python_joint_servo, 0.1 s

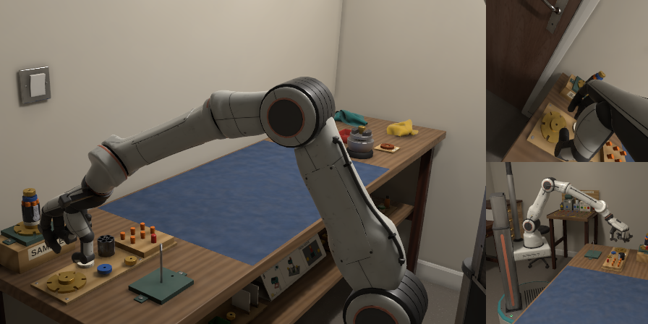R joints 32 24 94 -18 28 8, 656 -371 73, 2 -1 -100, 77 -64 2, 27, tips 23 33 155, 23 100 156, 9 62 106, -15 57 94, -30 56 85. Torso joints 388. Base. Camera 380 789 703, -9 -94 -33, -100 8 3
arm.servo_j([0.563, 0.414, 1.639, -0.313, 0.496, 0.148])
arm.gripper.move(0.027)
arm.move_thumb(0.023, 0.033, 0.155)
arm.move_index(0.023, 0.100, 0.156)
arm.move_middle(0.009, 0.062, 0.106)
arm.move_ring(-0.015, 0.057, 0.094)
arm.move_little(-0.030, 0.056, 0.085)
torso.move(0.388)
base.move(0.000, 0.000, 0.000)

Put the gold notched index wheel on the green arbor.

arm.servo_j([0.562, 0.409, 1.634, -0.313, 0.507, 0.143])
arm.move_middle(0.008, 0.062, 0.105)
arm.move_little(-0.030, 0.055, 0.085)
torso.move(0.363)
